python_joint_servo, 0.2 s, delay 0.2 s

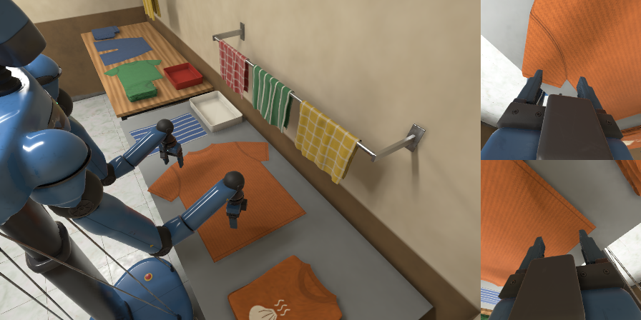R joints -4 14 99 0 -113 47, 511 -187 169, 1 0 -100, -69 -73 0, 70. L joints 8 1 113 0 -113 33, 425 267 151, 0 0 -100, 66 -75 0, 70. Torso joints 781. Base. Camera 187 -756 1133, 38 61 -70, 85 -53 -1
right.servo_j([-0.067, 0.244, 1.730, -0.001, -1.968, 0.822])
right.gripper.move(0.070)
left.servo_j([0.148, 0.014, 1.964, 0.000, -1.976, 0.571])
left.gripper.move(0.070)
torso.move(0.781)
base.move(0.000, 0.000, 0.000)

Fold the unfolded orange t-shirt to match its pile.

right.servo_j([-0.050, 0.165, 1.817, 0.003, -1.980, 1.107])
left.servo_j([0.168, -0.065, 2.029, 0.000, -1.961, 0.833])
